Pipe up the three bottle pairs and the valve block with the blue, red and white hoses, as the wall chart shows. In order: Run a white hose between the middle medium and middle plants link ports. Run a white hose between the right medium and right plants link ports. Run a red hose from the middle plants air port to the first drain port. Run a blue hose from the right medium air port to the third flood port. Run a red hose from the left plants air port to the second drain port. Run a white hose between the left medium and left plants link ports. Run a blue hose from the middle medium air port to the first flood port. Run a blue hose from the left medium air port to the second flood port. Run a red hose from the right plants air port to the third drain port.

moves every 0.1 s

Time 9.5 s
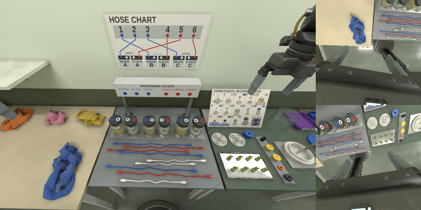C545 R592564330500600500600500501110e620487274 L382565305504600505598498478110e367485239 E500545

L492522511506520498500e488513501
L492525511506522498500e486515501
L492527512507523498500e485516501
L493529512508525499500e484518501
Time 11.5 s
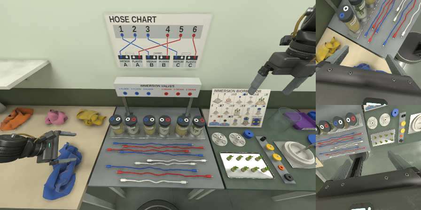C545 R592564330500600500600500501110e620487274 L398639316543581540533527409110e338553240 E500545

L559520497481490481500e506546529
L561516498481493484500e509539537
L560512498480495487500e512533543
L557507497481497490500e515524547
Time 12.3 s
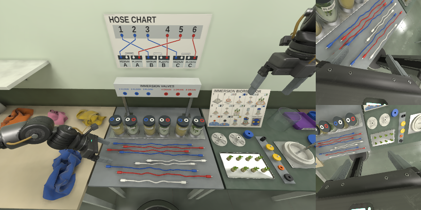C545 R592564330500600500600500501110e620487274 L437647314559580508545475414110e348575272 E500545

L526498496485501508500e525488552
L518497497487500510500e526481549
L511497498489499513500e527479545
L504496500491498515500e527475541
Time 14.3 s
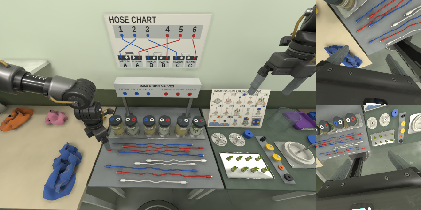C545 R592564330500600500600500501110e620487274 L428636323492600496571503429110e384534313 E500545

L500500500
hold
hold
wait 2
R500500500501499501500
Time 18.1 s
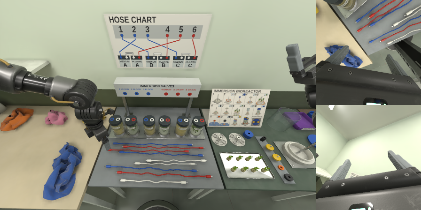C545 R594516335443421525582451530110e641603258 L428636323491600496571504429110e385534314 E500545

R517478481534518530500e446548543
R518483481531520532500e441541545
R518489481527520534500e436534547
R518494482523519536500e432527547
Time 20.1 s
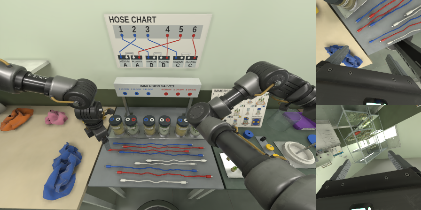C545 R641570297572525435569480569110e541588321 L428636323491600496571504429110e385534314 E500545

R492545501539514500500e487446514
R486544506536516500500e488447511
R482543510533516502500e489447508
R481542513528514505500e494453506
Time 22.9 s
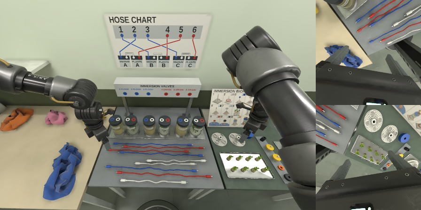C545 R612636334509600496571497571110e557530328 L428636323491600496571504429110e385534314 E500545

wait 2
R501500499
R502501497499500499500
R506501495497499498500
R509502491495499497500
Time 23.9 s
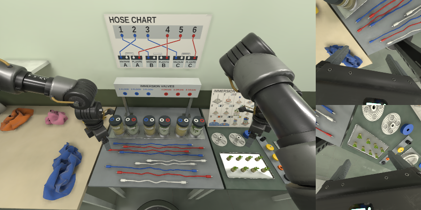C545 R619637328516598485569500572110e557535329 L428636323491600496571504429110e385534314 E500545

R526499476485497491500
R529496473484497490500
R531493472482497489500e494527503
R533488471480498488500e495532502
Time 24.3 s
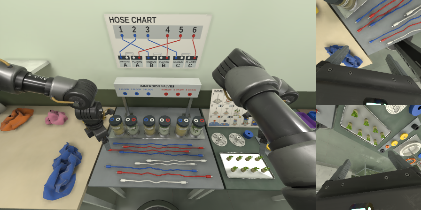C545 R630636318529590466567507574110e555544330 L428636323491600496571504429110e385534314 E500545

R534484471478497487500e494535501
R533479472476497485500e492537500
R532475474475497484500e491540497
R529469477473497483500e491545496
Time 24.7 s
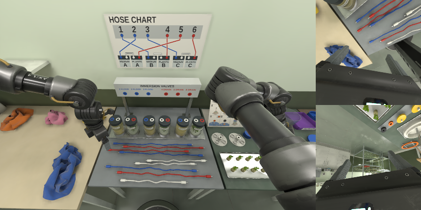C545 R643628307546568443566517573110e552558330 L428636323491600496571504429110e385534314 E500545

R526464482472497482500e491545494
R521460487471498481500e490547490
R515457494471498479500e490549488
R507455501470498478500e489551484
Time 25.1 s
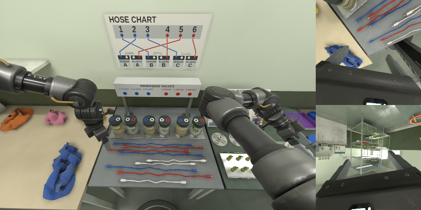C545 R651613302560530426570526567110e549575327 L428636323491600496571504429110e385534314 E500545

R498455509470497477500e488552482
R490455517470497476500e489552478
R483455524471496475500e491552475
R478457530472496476500e494551472
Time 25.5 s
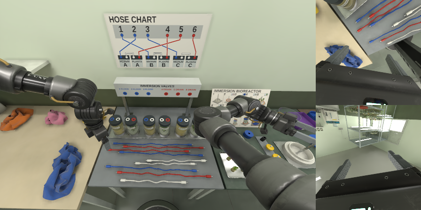C545 R649596308565481426576528559110e545594319 L428636323491600496571504429110e385533314 E500545

R474461533474495478500e498549472
R469465536475495479500
R463470537477495480500
R460474537480493478500
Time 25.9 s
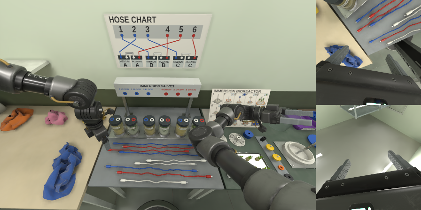C545 R637582321558443442579525556110e545612308 L428636323491600496571504429110e385534314 E500545

R462476536484490476500
R465477535486486475500
R463480535487482474500
R457487536487479474500
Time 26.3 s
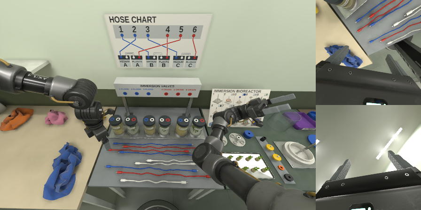C545 R622574334543417464575511565110e551626295 L428636323491600496571504429110e385534314 E500545

R449496535486477475500
R442504535483478475500
R442508533479482474500
R446508532476490471500
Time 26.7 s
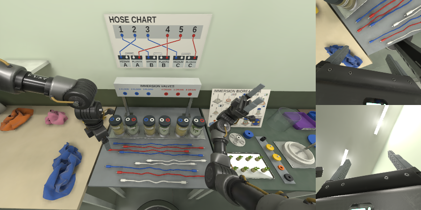C545 R604574346524404488558504581110e564637280 L428636323491600496571504429110e385534314 E500545

R453510529475498469500e574509463
R455518525476504466500e576500465
R451532520477507463500e577492466
R447544513479505460500e576484469
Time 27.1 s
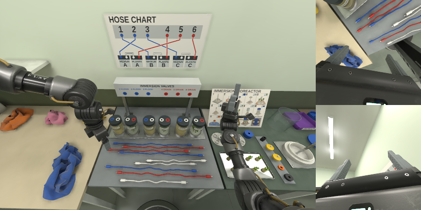C545 R582581357478405523560506580110e591638267 L428636323491600496571504429110e384534314 E500545

R440547506480496460500
R429533500478480462500
R418510495472463469500e563452518
R416493487465454474500e554444534
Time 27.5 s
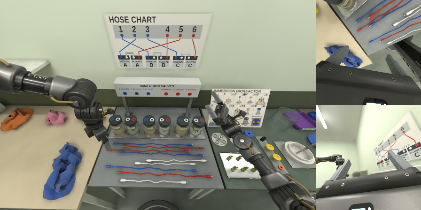C545 R556594358432435535542504591110e616627264 L428636323491600496571504429110e384533314 E500545

R423492478458456475500e548438538
R438504469454463472500e543436532
R456518462453473470500e539436524
R471529458456481469500e532441519
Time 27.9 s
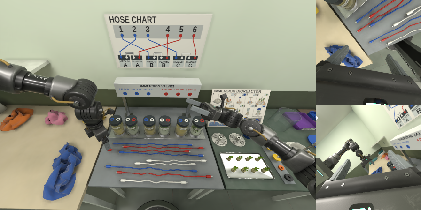C545 R531595347404479517504551586110e632605276 L428636323491600496571504429110e385534314 E500545

R476533459464487470500e520451520
R471532461474488473500e504463528
R463529463484486476500e490473537
R460527464491484478500e480478543
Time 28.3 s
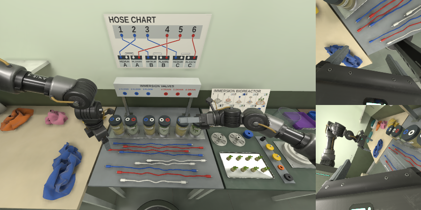C545 R520608332402518500514576563110e635590286 L428636323491600497571504429110e384533314 E500545

R464527464495483478500e475477545
R473527466497484478500e474474543
R484528468500485477500e474471540
R494528471501486476500e474468537
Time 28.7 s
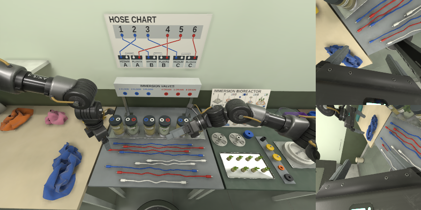C545 R509618318413545479523574563110e625581302 L428636323491600496571504429110e385533314 E500545

R503527476503487475500e474467533
R510527481504488475500e474465530
R517525486506489475500e474464527
R523523491507491475500e476461523
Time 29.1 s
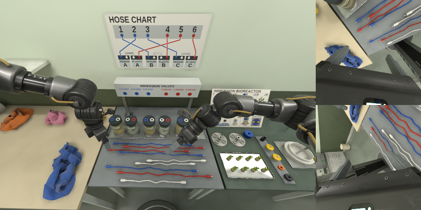C545 R512629310436571470534561571110e616568313 L428636323491600496571504429110e385534314 E500545

R529519497507493476500e476461521
R533516501508493477500e478461517
R535512505508494478500e480465513
R535509508509495479500e480465511
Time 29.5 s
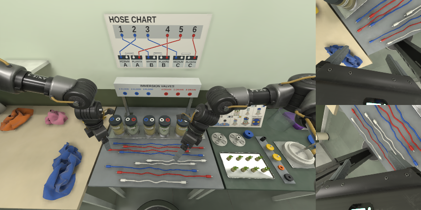C545 R522635310460588473542544579110e608554320 L428636323491600496571504429110e385533314 E500545

R535506510508496480500e482467509
R535502511508496482500e482469506
R534500512508496483500e483472505
R532497513508497484500e485474504
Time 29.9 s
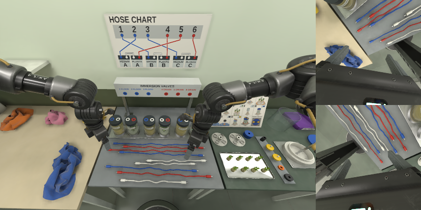C545 R537637315488598483546521586110e601542322 L428636323491600496571504429110e385534314 E500545

R529496512507498486500e486477502
R526495512506499488500e489480501
R523494510506499490500e490482500
R520493509505499491500e491485500
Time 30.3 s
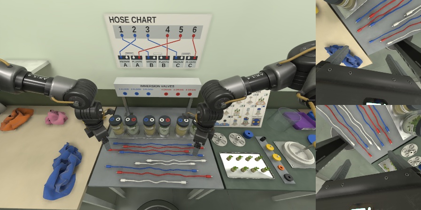C545 R548635319504600492547505588110e597534322 L428636323491600496571504429110e385534314 E500545

R515495507504499493500e492489500
R511496506503499495500
R507497504502499496500
R504499501
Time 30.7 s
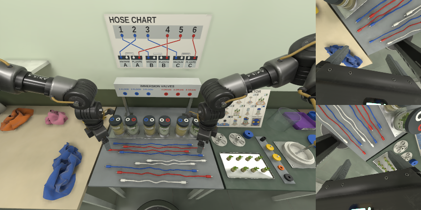C545 R553634322512599497546497589110e595531322 L428636323491600496571504429110e385534314 E500545

hold
hold
hold
R499502499500498500460 L509502499500504500460
R498505499499495500460 L518504498499509500460
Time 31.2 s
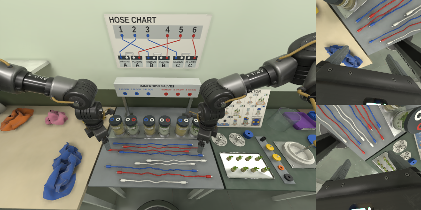C545 R553634322513599497545497589110e594531323 L428636323491600497570504429109e385534314 E500545

R498508498499492499460 L528506497498515501460
R498510498499490499460 L533508498498518502460
R497512497499489499460 L537509497499519502460
R496513497499488500460 L538511496499520501460
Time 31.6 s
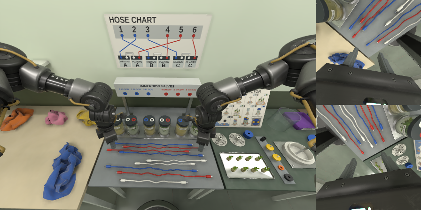C545 R552637321514599497534498594065e591534324 L440639322488599496553503415051e398536321 E500545

R496514496499488499460 L537512495498520501470e545507515
R496516496499489499470 L537514494498520501500
R496518495499489499500e488513506 L536516494498519502500
R497521495499489499500e488515506 L537518494499519501500
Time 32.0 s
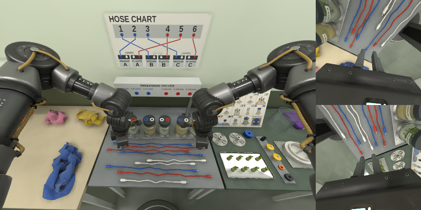C545 R550643320516599498519499598021e588538326 L455644320486599498528502404021e416539327 E500545

R497526494499489499500e488520506 L535524493499519502500
R497530493499489499500e489524506 L532528491499518501500
R497530492500491500500 L525529491499515501500
R498529492500494500500 L517528491499511500500
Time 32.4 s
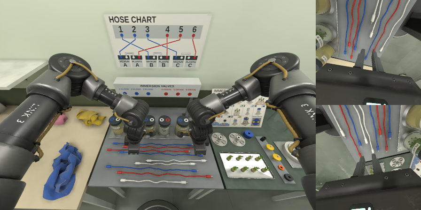C545 R549652317517599499506500600021e583547328 L466653318483599499507501400021e432548329 E500545

R499525493500497500500 L508524493499506500500
R499517495500498500500e500520500 L503517495500503500500
R499509497e502514499 L501509498
L500504498
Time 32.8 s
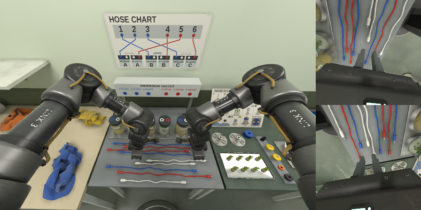C545 R549661315517599500501500600021e582555329 L469661315483599500499500400021e436555329 E500545

L500500500500500500500
hold
hold
hold
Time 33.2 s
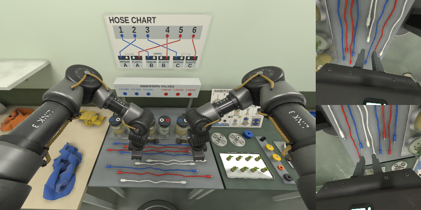C545 R549662315517599500501500600021e583556329 L469662315483599500499500400021e436555330 E500545

L500499500
hold
hold
L500499500
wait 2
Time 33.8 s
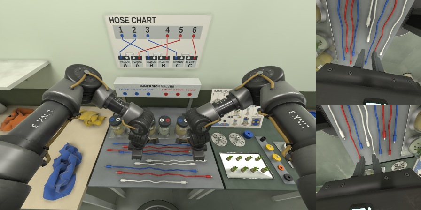C545 R549662315517599500501500600021e583556329 L469662315483599500499500400021e436555329 E500545

hold
R501512500500500497500 L499512500500500502500
R502525500500500495500 L497525500500500505500
R503535499500500493500 L496535500500500507500
R503536500500500493500 L496536501500500507500
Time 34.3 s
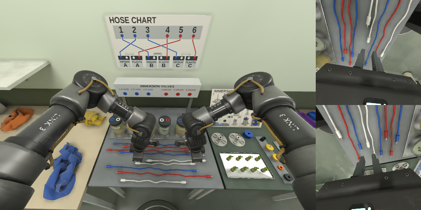C545 R549668315521598500501500600021e578562329 L468668316479598500499500400021e440562329 E500545

R503537500500499493500 L497537500500500506500e513536494
R502535500500499494500e488538495 L497535499500500506500e511538492
R502533499500500495500 L497534499501500505500
R502531499500500496500 L498530500501500505500
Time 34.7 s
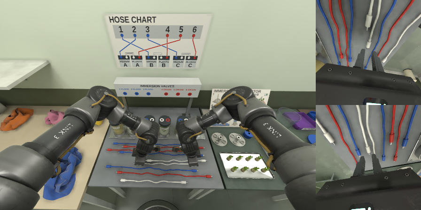C545 R551683315530595499501500600021e573576327 L467683316470595499499499400021e445575326 E500545

R502529500500500497500 L499528500
R501525500500500497500 L499524500500500503500e507524492
R501518500 L498519500e501521493
R500513499 L499514499e499518494
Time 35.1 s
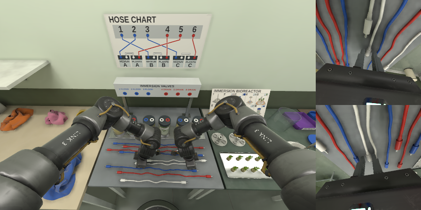C545 R551692315534594499501501600021e568584325 L466692315466594500499499400021e448584323 E500545

R500506500 Le498509497
hold
L501500501
hold
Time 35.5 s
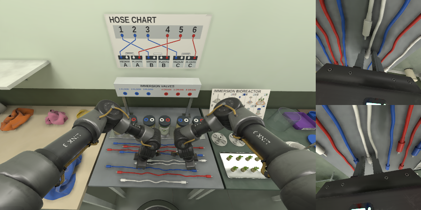C545 R551694315534594499501500600021e568585325 L466694316466594500499500400021e448587323 E500545

hold
R500501501500500500495 L500500500500500500495
hold
hold
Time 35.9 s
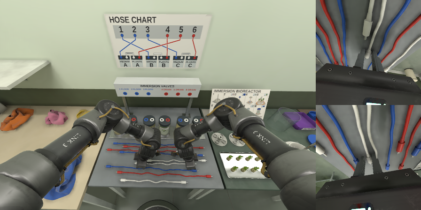C545 R551694315534594499501500600016e568585325 L466694316466594500499500400021e448587323 E500545

hold
hold
hold
R500501500500499500484 L500500500500500500484
hold
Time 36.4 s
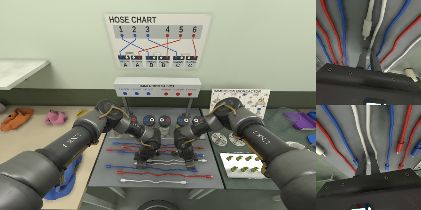C545 R551694315534594499501500600012e568585325 L466694316466594500499500400012e448587322 E500545

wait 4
L500501500
hold
hold
R497489500501501501500 L503489501501500499500
R493477500501502503500 L506477501501499498500
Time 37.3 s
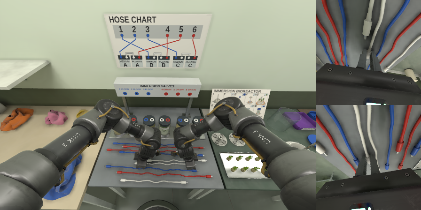C545 R550692315534594500501499600012e568585325 L467692316467594501499500400012e447586322 E500545

R488466503503503506500 L509467502503497495500
R484464503504504508500 L510465502504496492500
R480463504506506511500 L512463504506494488500
R477463505508508514500e518471504 L513463505507493485500
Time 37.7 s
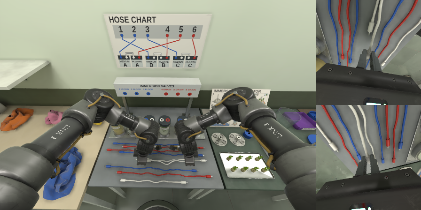C545 R545680316524597504506495600012e573575328 L470680317475597504505505400012e441576326 E500545

R477466507509509516500 L512466506508491484500
R477468508509509516500 L512468507508491483500
R478471508509509517500 L511471509509491483500e468481503
R479473509509509517500 L510474509509491483500
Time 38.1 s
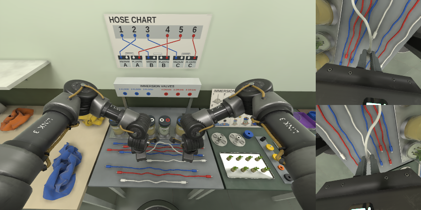C545 R535666319502599515522485596012e581566328 L475666320498599515520515403012e429568328 E500545

R479475511509509517500 L509476510509491483500
R479477512509509517500 L508477511508491483500
R480479513509509517500 L507478513509491483500
R481480513509509516500 L505480513509492483500
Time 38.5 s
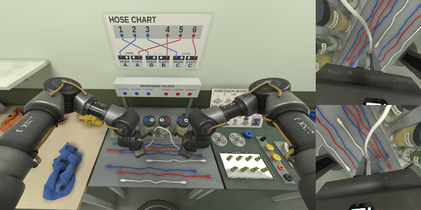C545 R528657324483595527538481591012e590564326 L478657324517595527536520409012e416565327 E500545

R482481514510509516500 L505481513509492483500
R482481514510509517500 L505482513509491483500
R482482514510509517500e524514489 L505482514509491483500
R483483515509508517500e525516486 L505483514509491483500
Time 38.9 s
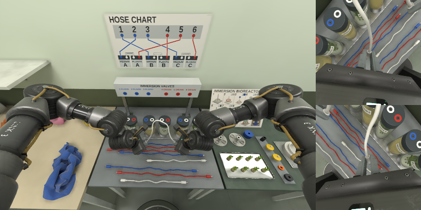C545 R521650329468585542553480582012e598567323 L480650330533585541551521416012e402568323 E500545

R483484515509508517500 L505483515509492483500
R483483516509509517500 L504484516509491483500e459528475
R483483517510509517500 L503484517509491483500e460532470
R484483519510509517500 L503483519509491482500
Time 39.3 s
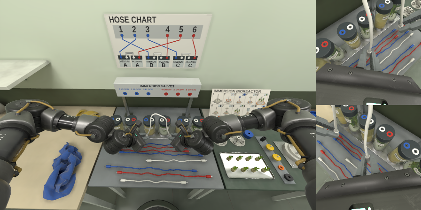C545 R514644336456571555566484573012e607576316 L482644336545571555564517425012e388577314 E500545

R486484522510509517500 L503484521509492482500
R487484525510509517500 L503484525509491483500
R489485530510509517500 L503485530510491483500
R491486536510509517500e497539479 L503487536510491483500
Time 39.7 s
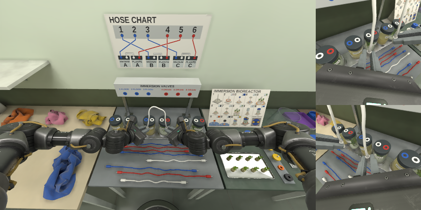C545 R509639346450553568577491563012e613594306 L483639346551553568576509435012e379592302 E500545

R495489547510509516500e492527489 L502491546510491483500
R496493555510508515500e487517498 L503493554509492484500
R493497556508506512500 L509497555507494488500
R488502549505504508500 L514501549505497492500e524506514
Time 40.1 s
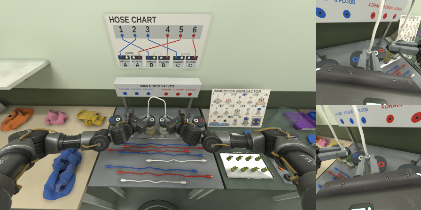C545 R507636365449536578584499554012e609601303 L484636365552536578583501444012e382600299 E500545

R486509534 L516510534502499496500
R488517521 L513517521
R492519509 L508518508
R496515503 L504515502
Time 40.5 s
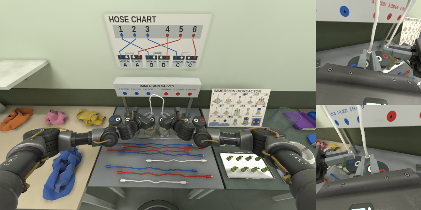C545 R503642373450534579584501554012e602604306 L488642373552534578583500444012e390603303 E500545

R499509500 L501509500
L502504500500500500500
L501500500
hold
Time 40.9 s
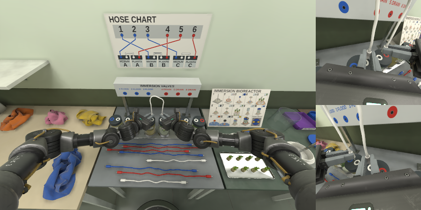C545 R503643373449535579584500554012e601605305 L488644373552534578583500444012e391604302 E500545

hold
R499504499 L500504500
R499509499 L500509500
R499512499 L501512500
R500510500e496503499 L501510500
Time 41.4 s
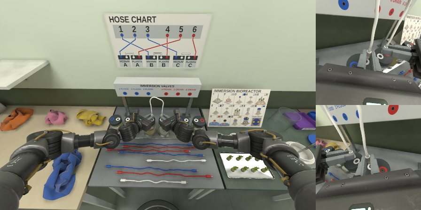C545 R503646373449534579584501554012e601607305 L488646373552534578583500444012e391606302 E500545

R500509500e497502500 L500509500
R500508500e497502499 L500508500
R500507500e498503499 L500508499
R500507500e498503499 L500507500
